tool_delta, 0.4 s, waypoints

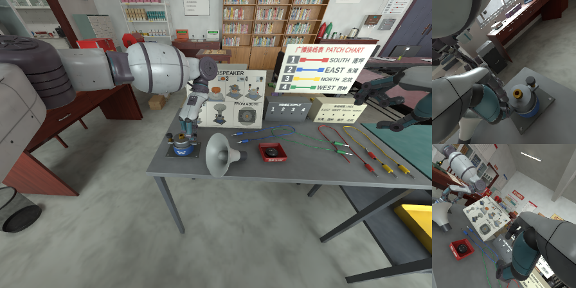R 423 198 353, -13 89 43, -47 -44 76, 38, tips 22 18 144, 22 98 145, 9 54 93. L -101 376 494, 1 100 -1, 31 0 95, 14, tips 22 -40 153, 30 -73 155, 6 -76 155. Base. Camera 1274, 0 66 75, 100 0 0

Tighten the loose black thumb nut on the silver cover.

R499499500500500500501t500501500i500500500m500500500 L498501498500501545503t501501500i500498500m500499500 B500500500
